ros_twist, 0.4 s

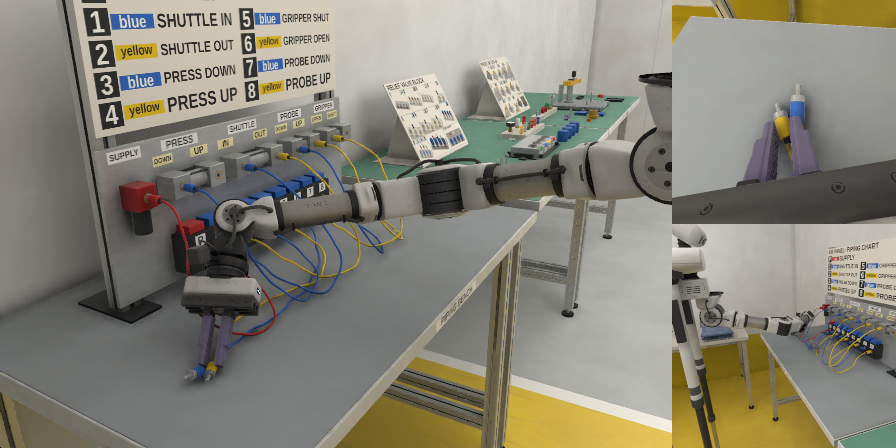R 788 353 20, -30 65 -70, 91 42 0, 14. Base. Camera 231 880 488, 50 -80 -33, -85 -53 -3

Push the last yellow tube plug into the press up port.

twist: {linear: {x: -0.070, y: -0.008, z: 0.051}, angular: {x: -0.01, y: -0.01, z: -0.17}}
gripper: {position: 0.000}
cmd_vel: {linear: {x: 0.000, y: 0.000}, angular: {z: 0.000}}
